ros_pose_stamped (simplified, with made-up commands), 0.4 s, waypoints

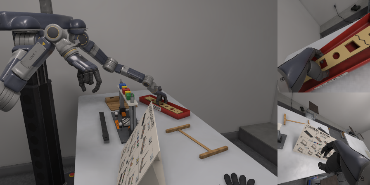R 419 -304 1114, -1 -1 -100, 100 1 -1, 31, tips 15 24 124, 24 70 125, 6 69 125, -10 40 66, -21 39 60. L 568 482 770, 0 0 -100, -64 -77 0, 34, tips 15 -23 124, 24 -75 125, 6 -70 125, -10 -43 56, -22 -41 51. Base. Camera 834 -1037 1340, -27 92 -29, 96 27 -2
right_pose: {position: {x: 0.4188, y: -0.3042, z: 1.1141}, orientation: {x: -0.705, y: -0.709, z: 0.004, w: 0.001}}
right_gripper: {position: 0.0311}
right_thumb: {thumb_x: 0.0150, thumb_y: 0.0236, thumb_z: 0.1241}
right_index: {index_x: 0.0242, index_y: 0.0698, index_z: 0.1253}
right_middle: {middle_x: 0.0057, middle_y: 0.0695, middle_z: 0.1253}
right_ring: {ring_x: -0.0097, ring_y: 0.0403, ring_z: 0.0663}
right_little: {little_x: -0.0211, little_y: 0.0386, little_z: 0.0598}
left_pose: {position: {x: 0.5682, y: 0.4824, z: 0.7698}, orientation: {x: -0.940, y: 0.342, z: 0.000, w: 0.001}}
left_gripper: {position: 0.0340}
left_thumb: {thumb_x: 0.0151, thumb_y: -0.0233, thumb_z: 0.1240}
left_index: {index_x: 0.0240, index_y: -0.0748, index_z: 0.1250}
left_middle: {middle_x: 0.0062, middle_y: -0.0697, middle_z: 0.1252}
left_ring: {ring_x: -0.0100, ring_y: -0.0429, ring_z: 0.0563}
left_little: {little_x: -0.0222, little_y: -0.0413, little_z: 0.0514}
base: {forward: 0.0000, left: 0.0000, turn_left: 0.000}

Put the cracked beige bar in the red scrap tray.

right_pose: {position: {x: 0.4187, y: -0.3043, z: 1.1141}, orientation: {x: -0.705, y: -0.709, z: 0.005, w: 0.000}}
right_gripper: {position: 0.0322}
right_thumb: {thumb_x: 0.0149, thumb_y: 0.0237, thumb_z: 0.1241}
right_index: {index_x: 0.0242, index_y: 0.0698, index_z: 0.1252}
right_middle: {middle_x: 0.0057, middle_y: 0.0696, middle_z: 0.1253}
right_ring: {ring_x: -0.0097, ring_y: 0.0404, ring_z: 0.0662}
right_little: {little_x: -0.0208, little_y: 0.0386, little_z: 0.0598}
left_pose: {position: {x: 0.5681, y: 0.4824, z: 0.7707}, orientation: {x: -0.940, y: 0.342, z: -0.002, w: -0.002}}
left_gripper: {position: 0.0437}
left_thumb: {thumb_x: 0.0149, thumb_y: -0.0175, thumb_z: 0.1241}
left_index: {index_x: 0.0237, index_y: -0.0804, index_z: 0.1251}
left_middle: {middle_x: 0.0062, middle_y: -0.0755, middle_z: 0.1251}
left_ring: {ring_x: -0.0100, ring_y: -0.0431, ring_z: 0.0561}
left_little: {little_x: -0.0216, little_y: -0.0413, little_z: 0.0520}
base: {forward: -0.0001, left: -0.0004, turn_left: 0.000}
